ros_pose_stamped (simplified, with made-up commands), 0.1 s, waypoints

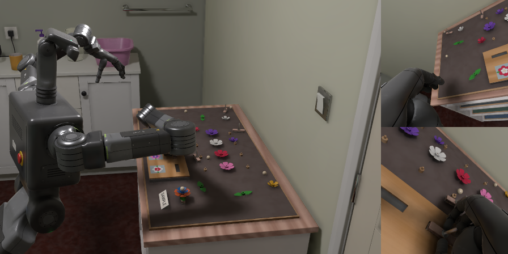R 506 -35 28, 0 0 -100, 94 -35 0, 7, tips 18 31 106, 18 60 108, 6 45 62, -10 43 56, -22 42 51. L 401 338 264, 0 0 -100, -100 0 0, 96, tips 15 12 123, 21 -106 124, 4 -106 125, -13 -107 122, -28 -104 102. Base. Camera -266 -1352 893, 49 76 -43, 85 -53 2
right_pose: {position: {x: 0.5064, y: -0.0350, z: 0.0275}, orientation: {x: -0.822, y: -0.570, z: 0.001, w: 0.002}}
right_gripper: {position: 0.0073}
right_thumb: {thumb_x: 0.0178, thumb_y: 0.0306, thumb_z: 0.1062}
right_index: {index_x: 0.0183, index_y: 0.0605, index_z: 0.1079}
right_middle: {middle_x: 0.0063, middle_y: 0.0453, middle_z: 0.0625}
right_ring: {ring_x: -0.0099, ring_y: 0.0431, ring_z: 0.0559}
right_little: {little_x: -0.0218, little_y: 0.0419, little_z: 0.0510}
left_pose: {position: {x: 0.4010, y: 0.3383, z: 0.2637}, orientation: {x: -0.707, y: 0.707, z: 0.000, w: 0.001}}
left_gripper: {position: 0.0960}
left_thumb: {thumb_x: 0.0150, thumb_y: 0.0120, thumb_z: 0.1231}
left_index: {index_x: 0.0211, index_y: -0.1056, index_z: 0.1242}
left_middle: {middle_x: 0.0039, middle_y: -0.1062, middle_z: 0.1253}
left_ring: {ring_x: -0.0126, ring_y: -0.1069, ring_z: 0.1215}
left_little: {little_x: -0.0282, little_y: -0.1044, little_z: 0.1022}
base: {forward: 0.0000, left: 0.0000, turn_left: 0.000}

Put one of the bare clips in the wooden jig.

right_pose: {position: {x: 0.5064, y: -0.0348, z: 0.0278}, orientation: {x: -0.822, y: -0.570, z: 0.000, w: 0.001}}
right_gripper: {position: 0.0108}
right_thumb: {thumb_x: 0.0178, thumb_y: 0.0290, thumb_z: 0.1063}
right_index: {index_x: 0.0178, index_y: 0.0639, index_z: 0.1078}
right_middle: {middle_x: 0.0063, middle_y: 0.0443, middle_z: 0.0680}
right_ring: {ring_x: -0.0099, ring_y: 0.0426, ring_z: 0.0594}
right_little: {little_x: -0.0213, little_y: 0.0409, little_z: 0.0545}
left_pose: {position: {x: 0.4012, y: 0.3380, z: 0.2638}, orientation: {x: -0.707, y: 0.707, z: 0.001, w: 0.000}}
base: {forward: 0.0000, left: -0.0002, turn_left: 0.000}
